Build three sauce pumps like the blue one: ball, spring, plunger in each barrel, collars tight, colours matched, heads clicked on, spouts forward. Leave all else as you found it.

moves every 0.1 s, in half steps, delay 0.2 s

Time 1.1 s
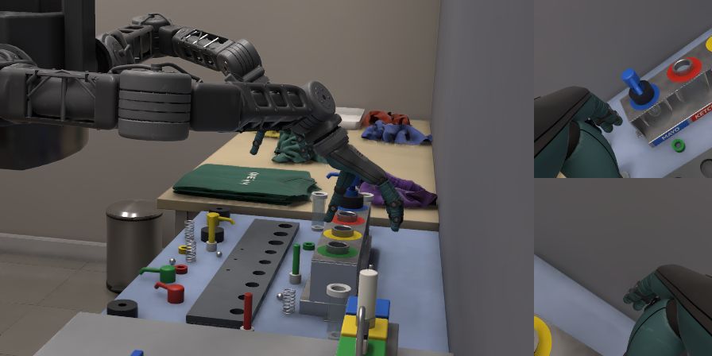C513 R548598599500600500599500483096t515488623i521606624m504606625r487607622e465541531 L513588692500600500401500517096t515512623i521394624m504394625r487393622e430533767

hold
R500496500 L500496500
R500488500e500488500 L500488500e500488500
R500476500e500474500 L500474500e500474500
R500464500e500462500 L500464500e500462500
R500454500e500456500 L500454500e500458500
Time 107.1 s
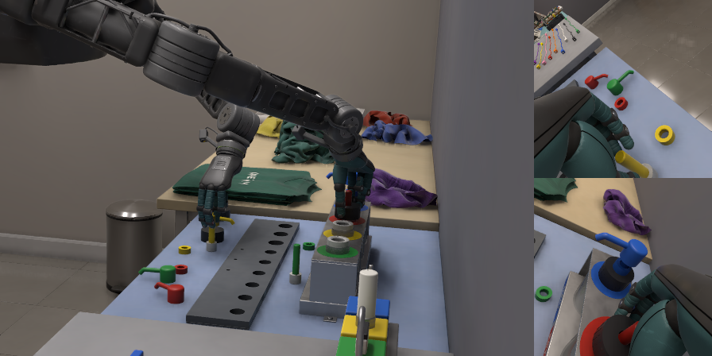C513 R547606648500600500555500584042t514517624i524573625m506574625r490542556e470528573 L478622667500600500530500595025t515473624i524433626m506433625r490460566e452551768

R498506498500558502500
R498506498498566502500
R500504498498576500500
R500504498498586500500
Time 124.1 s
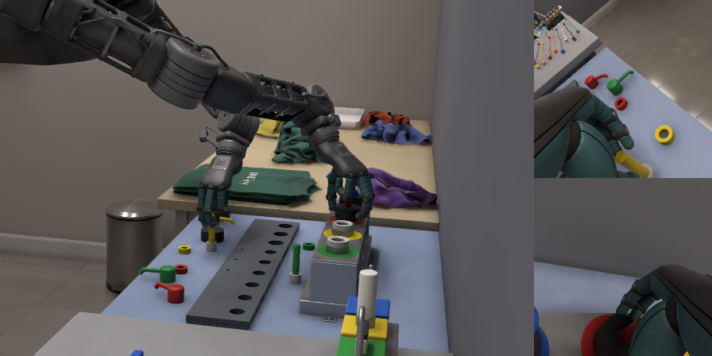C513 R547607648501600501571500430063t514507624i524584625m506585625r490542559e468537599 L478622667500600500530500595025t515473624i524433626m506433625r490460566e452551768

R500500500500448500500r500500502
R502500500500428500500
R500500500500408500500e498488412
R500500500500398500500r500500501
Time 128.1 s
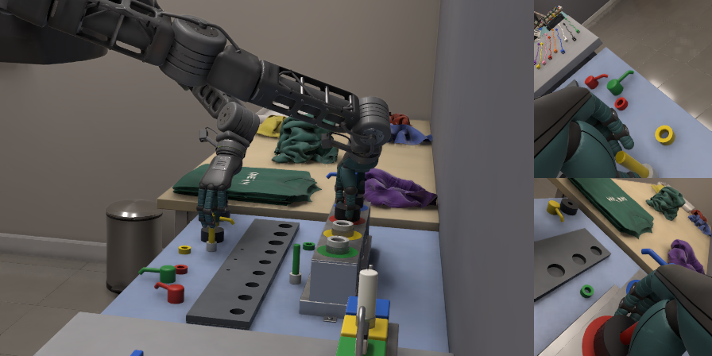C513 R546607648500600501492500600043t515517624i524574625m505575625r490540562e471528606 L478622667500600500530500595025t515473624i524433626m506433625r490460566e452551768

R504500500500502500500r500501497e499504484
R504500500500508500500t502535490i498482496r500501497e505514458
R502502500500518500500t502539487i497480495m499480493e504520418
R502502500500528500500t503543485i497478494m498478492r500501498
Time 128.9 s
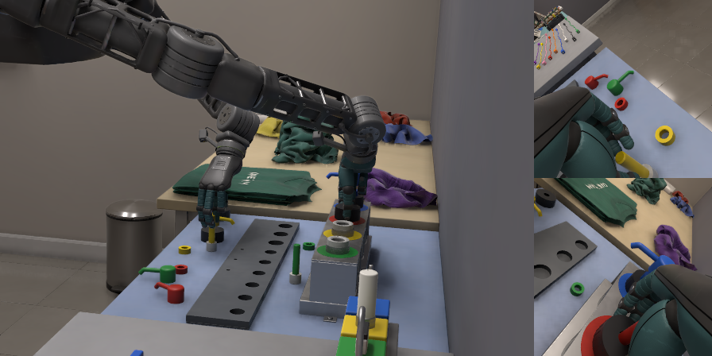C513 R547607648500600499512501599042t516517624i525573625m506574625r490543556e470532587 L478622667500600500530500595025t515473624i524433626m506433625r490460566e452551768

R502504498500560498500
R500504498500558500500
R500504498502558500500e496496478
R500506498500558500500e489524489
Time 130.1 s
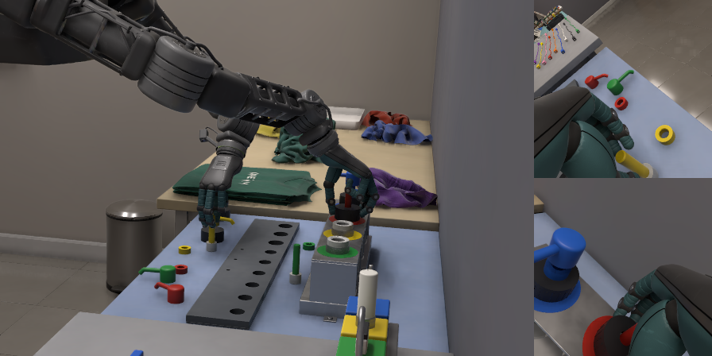C513 R547607648500600501600500497042t515517624i525573625m505574625r490543556e467536578 L478622667501600500530500595025t515473624i524433626m506433625r490460566e452551768

R498502500498572502500
R496502500498546500500
R496502500500522500500
hold
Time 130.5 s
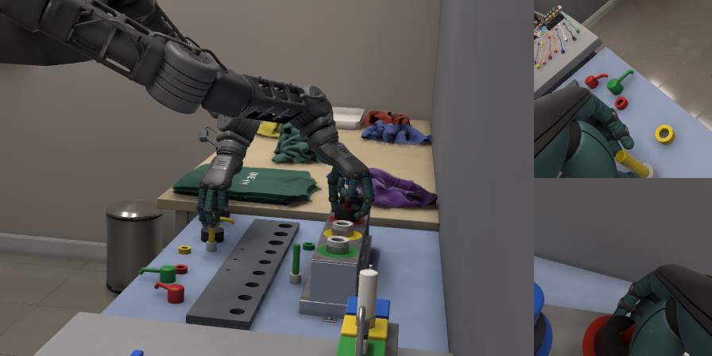C513 R547607648500600501577501437042t515517624i525573625m505574625r490543556e468538596 L478622667501600500530500595025t515473624i524433626m506433625r490460566e452551768

hold
Rt502530492i497485496m501484495
R496500500t500507499i499496499m500496499
R498500500t500499500i500501500m500501500
Rt500497500i501503500m499503500
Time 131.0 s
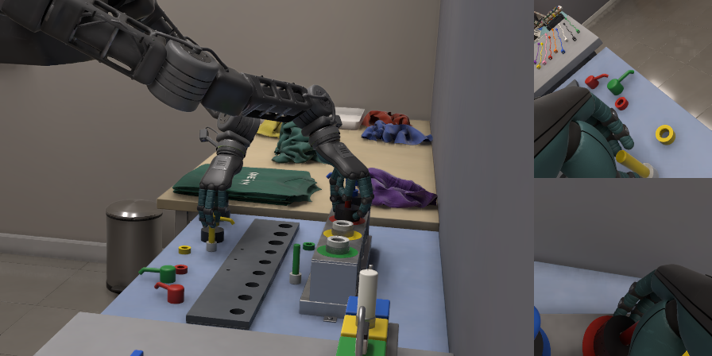C513 R547607648500600501571500430044t515516624i525574625m506575626r490543556e467538600 L478622667501600500530500595025t515473624i524433626m506433625r490460566e452551768

R498500500t500493500i500506500m499506500r500500501
R498500500500496500500t500491500i499511500m500511500r500499505
R500500500500488500500t500495500i499507500m501506500e501496482
R500500500500478500500t500499500i499502500m501502500r500499505
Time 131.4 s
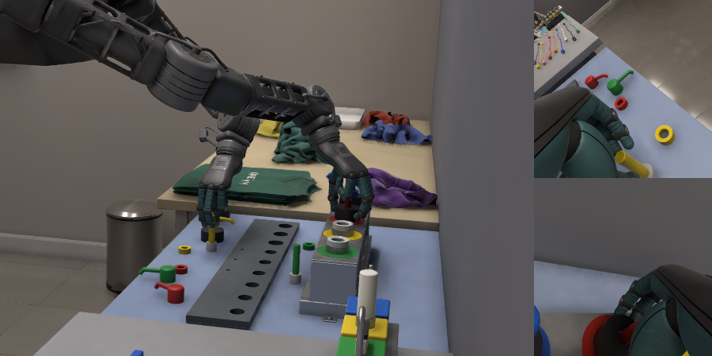C513 R547607648500600501571501430054t515511624i525580625m505580626r490543556e467538600 L478622667500600500530500595025t515473624i524433626m506433625r490460566e452551768

R500500498500460500500t500502500m501498500r500499505
R500502500500440500500t500502500r500499505
R500500498500418500500e500490414
R500500500500404500500
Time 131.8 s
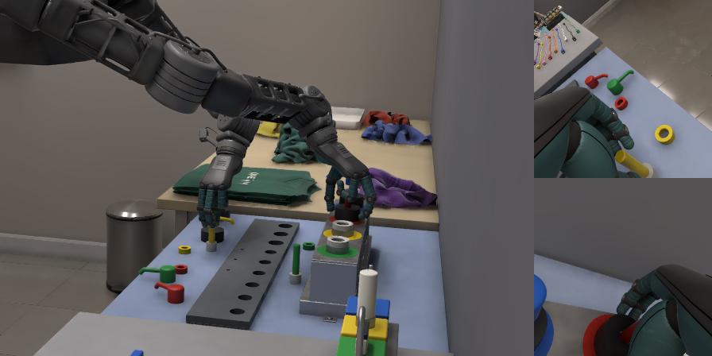C513 R547607648500600501589500454060t515509624i524584625m506584626r490541564e468538590 L478622667500600500530500595025t515473624i524433626m506433625r490460566e452551768

R500498498502398500500
R500500500502400500500e499474436
R502498500502414500500e507462458
R502498500502430500500
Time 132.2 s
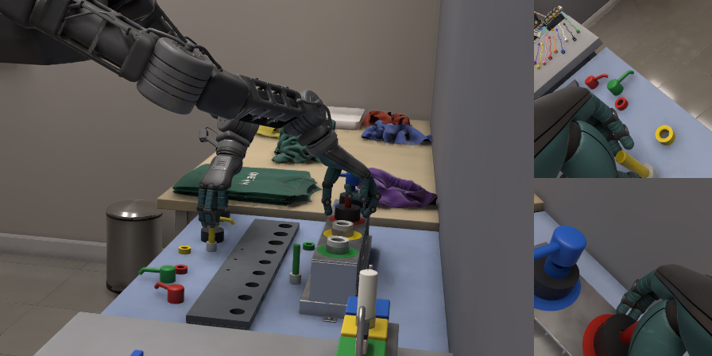C513 R547607648500600500597500524060t515509624i524584625m507584626r490541566e467534573 L478622667500600500530500595025t515473624i524433626m506433625r490460566e452551768

R502498500502438500500
R500500500500440500500
R502500500500442500500
R502498500500442500500
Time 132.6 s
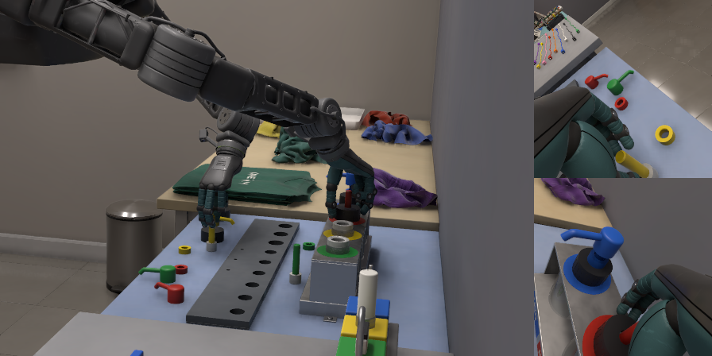C513 R547607648500600500574500567060t515509624i524584625m507584626r490541566e468530571 L478622667500600500530500595025t515473624i524433626m506433625r490460566e452551768

R500500500500442500500
R500502500500440500500
R500500502500436500500
R500500502500434500500e514494583
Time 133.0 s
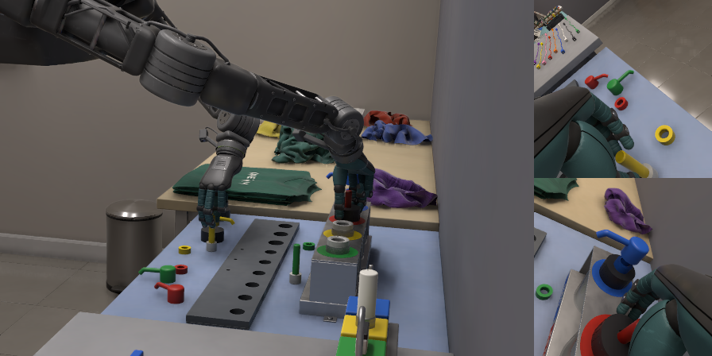C513 R547607647500600500546500589060t515509624i524584625m507584626r490541566e468533574 L478622667501600500530500595025t515473624i524433626m506433625r490460566e452551768

R500500502500442498500
R502498500500458498500
R502500498500472500500
R498500498500484500500e499474592
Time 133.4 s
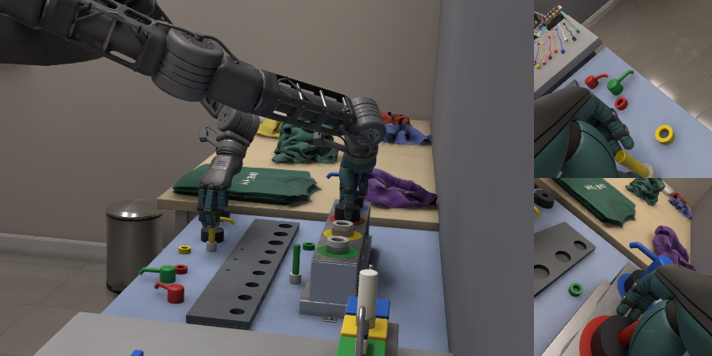C513 R547607648500600501504499600060t515509624i524584625m507584626r490541566e470533590 L478622667501600500530500595025t515473624i524433626m506433625r490460566e452551768

hold
hold
R500502496498500500500
hold
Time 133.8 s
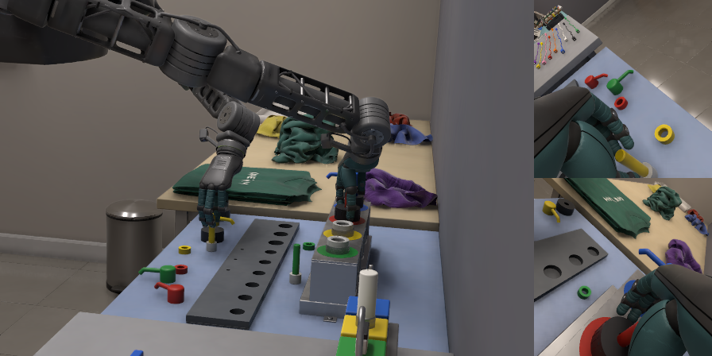C513 R547607648500600501494499600060t515509624i524584625m507584626r490541566e471528606 L478622667500600500530500595025t515473624i524433626m506433625r490460566e452551768

Rt500505500i500495500m500495500
Re501502492
Rt500505500i500495500m500494500
Rt500504500i500495500m500494500
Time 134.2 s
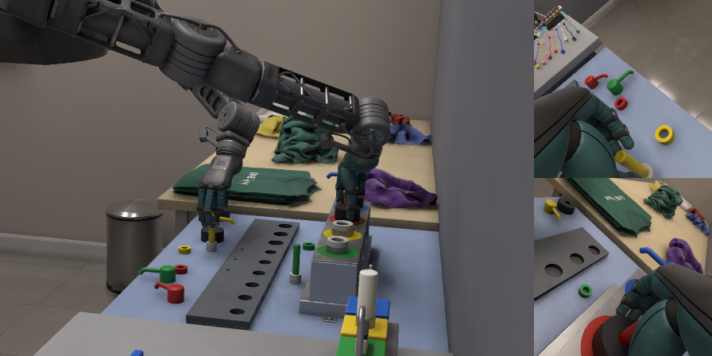C513 R547608648500600501493499600055t515512624i524581625m507581626r490541566e471528606 L478622667500600500530500595025t515473624i524433626m506433625r490460566e452551768

Rt500504500i500495500m500494500
Rt500499500i500495500m500497500e501502490
R500500500500502500500t500501500i500499500m500498499
R502500498500506500500t501519497i499493499m500491497r500500499
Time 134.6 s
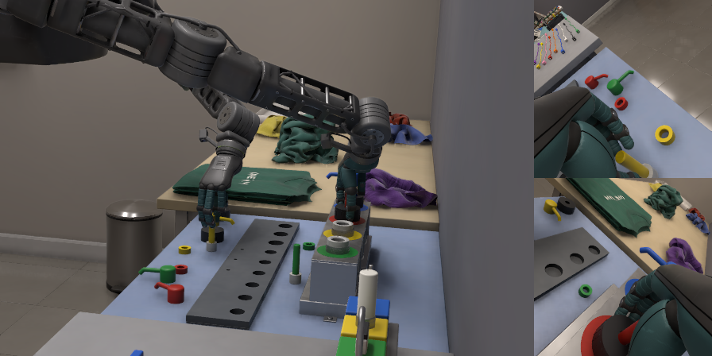C513 R547608648500600501493499600047t515514625i524576625m507575626r490541566e471529605 L478622667500600500530500595025t515473624i524433626m506433625r490460566e452551768

R502500498500514500500t503536490i498485496m499484494r500500497
R500500498500524500500t504546484i497478494m499478492
R500500500500538500500t504544484r500500497e488522409
R500500500500556500500t505544484i498476494m499476491r500500497
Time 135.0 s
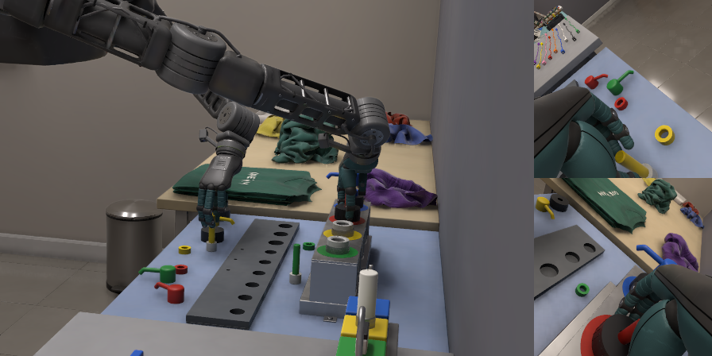C513 R547608648500600500503500600043t515517624i524575625m506574625r490541563e471531592 L478622667501600500530500595025t515473624i524433626m506433625r490460566e452551768

R500498500500566500500
R500498500500564500500r500501497
R500500500502560500500
R498500500502558500500
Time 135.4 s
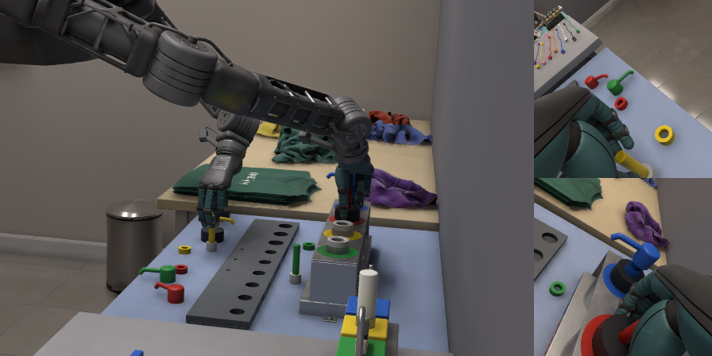C513 R547607648500600500545500589043t515517624i525574625m506574625r490541560e469532575 L478622667500600500530500595025t515473624i524433626m506433625r490460566e452551768

R498500502500558500500t505545483r500501497e497490480
R498500502500558500500
R498500502500558500500
R498500502500566502500
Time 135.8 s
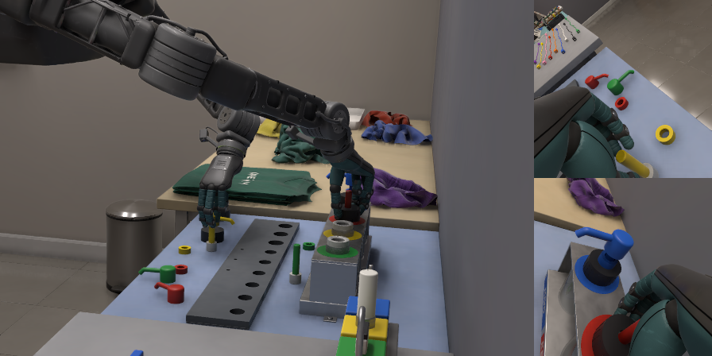C513 R547607648501600500574499567042t514517624i525574626m506574625r490542557e468530571 L478622667501600500530500595025t515473624i524433626m506433625r490460566e452551768

R500500502500576502500
R500500502500586500500
R498500502500594500500e502522556
R500500502500600500500t508544483r500501500
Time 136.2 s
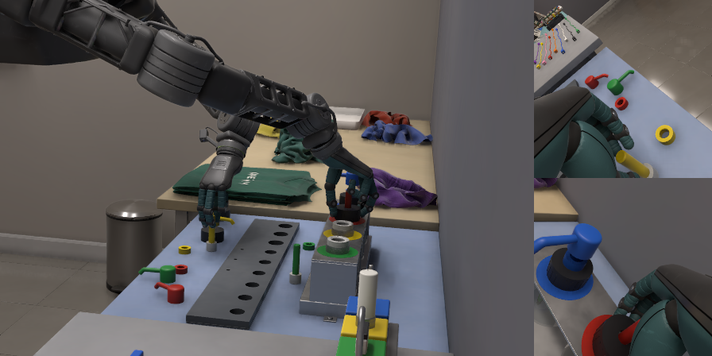C513 R547607648500600501597500523042t513517624i525574626m506574625r490543556e468533572 L478622667500600500530500595025t515473624i524433626m506433625r490460566e452551768

R500500500500604502500
R498500500498600502500e503508604
R498500500498578502500
R496500498498552502500t515545483m498474490
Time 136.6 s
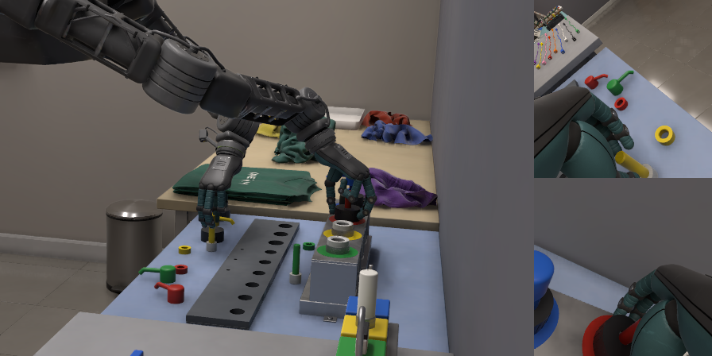C513 R547608648501600502584500446042t508517624i526572625m507576626r490544556e468537592 L478622667500600500530500595025t515473624i524433626m506433625r490460566e452551768

R494500496498528502500t520545483
Rt523544483i495480493
R494500496500506504500
Rt524545482i494479493m498473489
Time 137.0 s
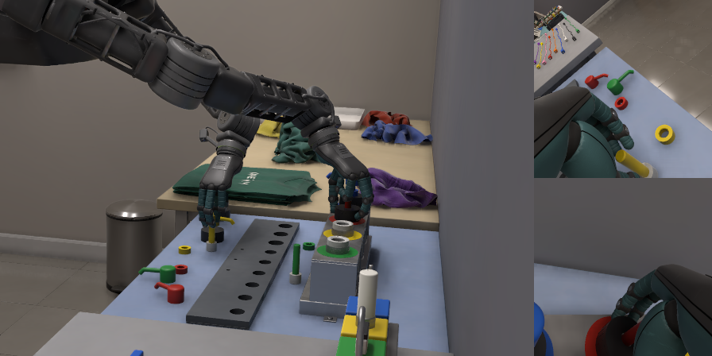C513 R548608648502600501571499430040t503518623i527571625m508576626r490544556e468537600 L478622667501600500530500595025t515473624i524433626m506433625r490460566e452551768

R498500500500500500500t525545482
hold
R498500498
hold
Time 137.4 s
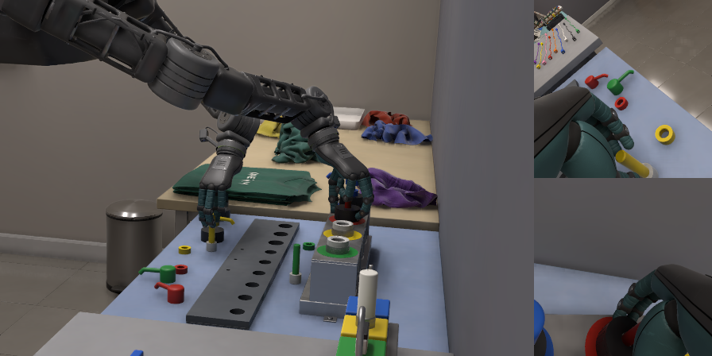C513 R548608648503600501573499432041t505518623i525571625m508576626r490544556e468537599 L478622667501600500530500595025t515473624i524433626m506433625r490460566e452551768

Rt520539488i496483495m497478492 Lt500495500i500506500m500505500
R496500498500502504500t509515498i498493498m498491498 L500500500500502500500
R494500498500494504500t500499500i500501500m500501500 Lt500495500i500507499m500505500
R494500496t500497500i500503500m501502500 L498500498t500495500i500507499m500505500
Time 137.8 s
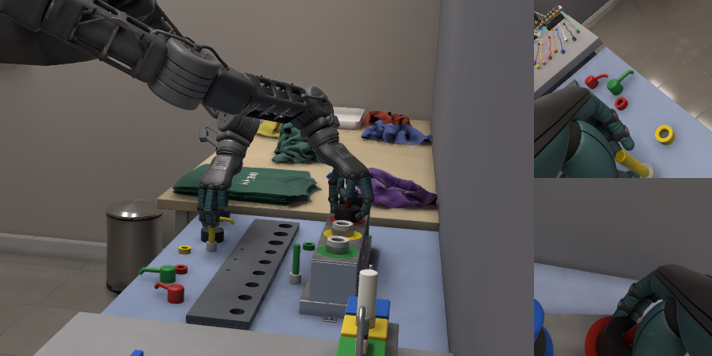C513 R548608648502600501573499432042t505517623i525572625m508576626r490544556e468537599 L478622667501600500530500595020t515471624i524436626m506436625r490460566e452551768

R494500496498500502500t500495500i500504500m501504500 Lt500496500i500506500m500505500
Rt505487500i499513500m499513500r500498504 Lt500495500i500505500m500505500
R498498502t508491500i499514499m498510499r500499505 Lt500499500i500501500m500505500
R500488502t508497501i498508500m498503500r500499505 Lm500505500
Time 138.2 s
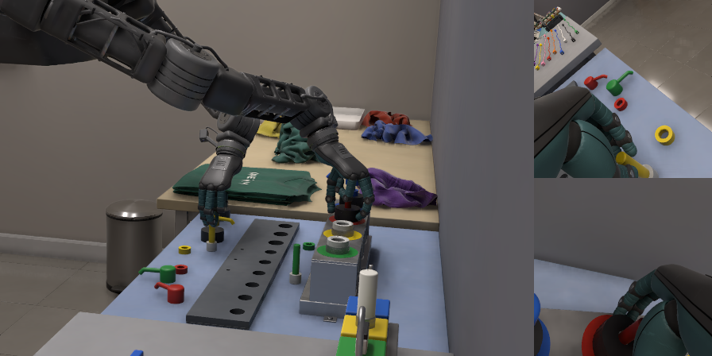C513 R547608647500600500576500435056t506510624i525579625m509583626r490543557e468538597 L478622667501600500531500595008t515466625i524444626m506442625r490460566e452551768

R500474502i499500500m499497500r500499505 Lt500495498i499503499m500501499
R500454500t503503501m499497500r500499504 Lt501488497i499506498m500502498r500500498
R500438498500498500500r500499503 Lt501487496i499506498m499503497r500500497
R495438492500490500500t501501500r500499502 Lm499505498r500500497
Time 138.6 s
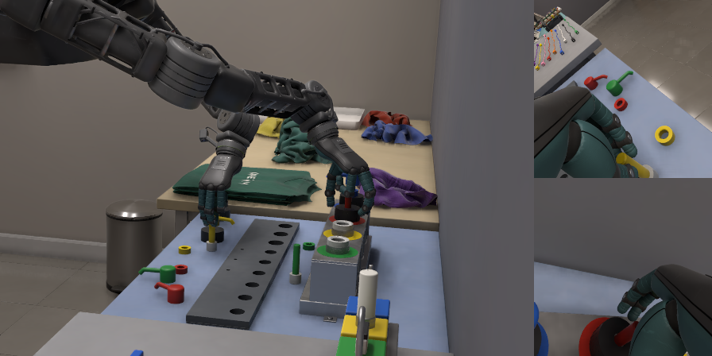C513 R547604648500600500575500434065t513507624i524586625m507586626r490541563e468537596 L478622667501600500531500595006t515466625i524445626m507444626r490460566e452551768

R487446483500480500500e506480438 L502498500i498506498r500500497
R474464468500472500500e500486416 L500494500m500505498r500500497
R463480455500468500500e489492401 L502486498i498507498r500500497
R454490445500466502500 L511476491500494500500r500500497
